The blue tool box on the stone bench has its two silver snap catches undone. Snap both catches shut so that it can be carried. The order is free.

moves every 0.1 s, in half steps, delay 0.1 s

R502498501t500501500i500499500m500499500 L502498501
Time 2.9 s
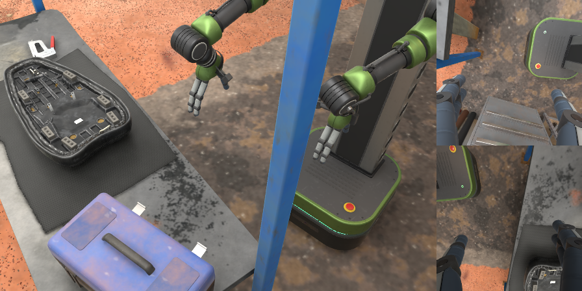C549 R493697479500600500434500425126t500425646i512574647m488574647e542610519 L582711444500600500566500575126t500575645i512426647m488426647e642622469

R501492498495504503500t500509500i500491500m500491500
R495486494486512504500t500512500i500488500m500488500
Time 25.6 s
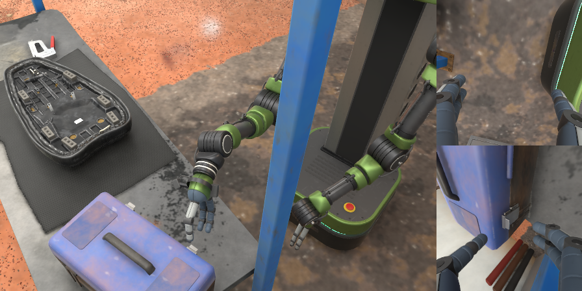C549 R486726385489576436537563569082t500451645i512550647m488551648e544727499 L582838444500600500566500575126t500575645i512426647m488426647e642750469

R525488567492500504500t500477501i500524499m500522499
R515492540m500515499
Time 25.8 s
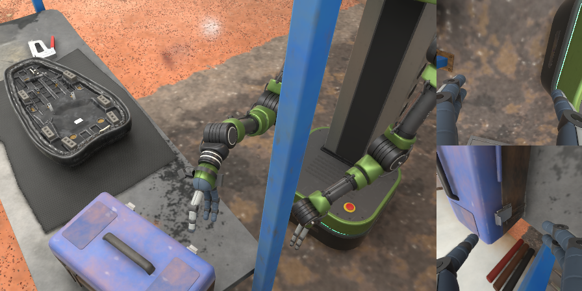C549 R488725391488574434536565567114t500435646i512566647m488567648e547731504 L582838444500600500566500575126t500575645i512426647m488426647e642750469

R508496521t500490499
hold
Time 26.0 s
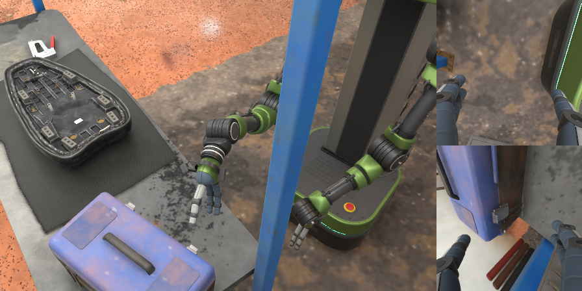C549 R489725393488574434536566566126t500427646i512574646m488574647e548733506 L582838444500600500566500575126t500575645i512426647m488426647e641750469

hold
hold
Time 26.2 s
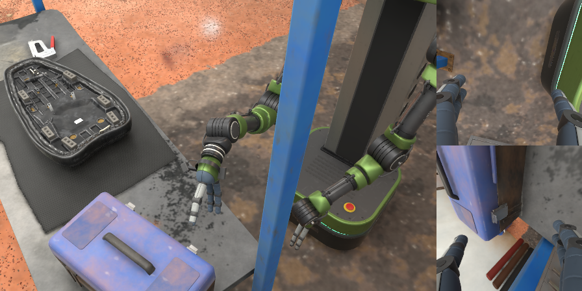C549 R489725394488574434536566566126t500425645i512574646m488574647e548733506 L582838444500600500566500575126t500575645i512426647m488426647e641750469

hold
hold
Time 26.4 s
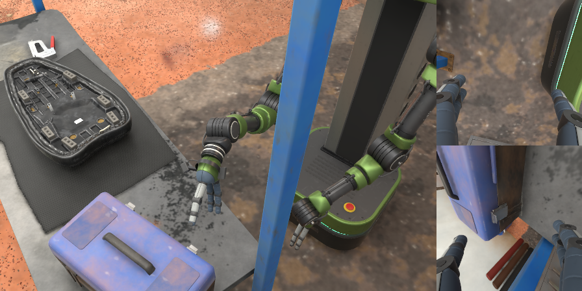C549 R489725394488574434536566566126t500425645i512574646m488574647e548733506 L582838444500600500566500575126t500575645i512426647m488426647e641750469

R500498500
hold
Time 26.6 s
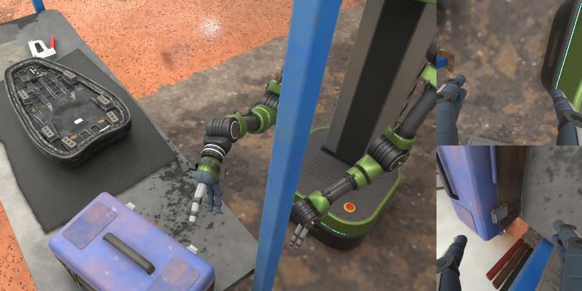C549 R489725394488574434536566566126t500425645i512574646m488574647e548733506 L582838444500600500566500575126t500575645i512426647m488426647e641750469

hold
hold
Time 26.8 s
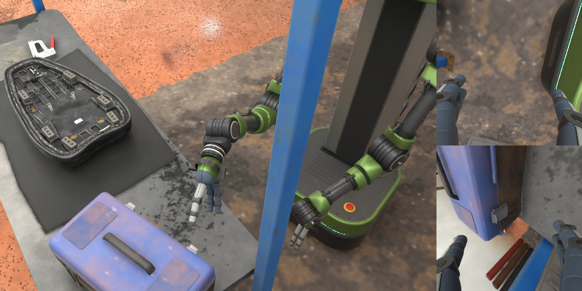C549 R489725394488574434536566566126t500425645i512574646m488574647e548733506 L582838444500600500566500575126t500575645i512426647m488426647e641750469

done
